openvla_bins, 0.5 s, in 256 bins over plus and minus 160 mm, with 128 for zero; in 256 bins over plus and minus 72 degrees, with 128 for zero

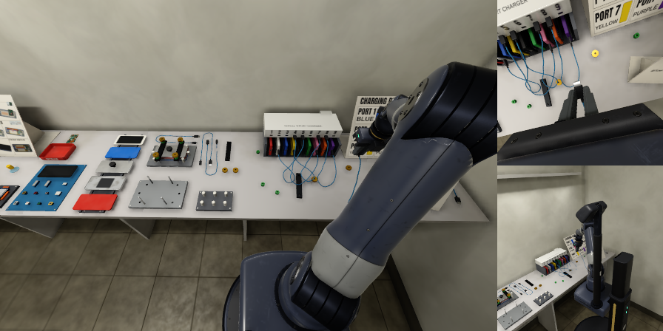R 414 -52 719, 1 42 91, 100 1 -1, 15. Base. Head 0 52. Camera 1541, 0 -61 -79

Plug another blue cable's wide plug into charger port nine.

145 92 210 127 128 128 0 128 128 128 128 128
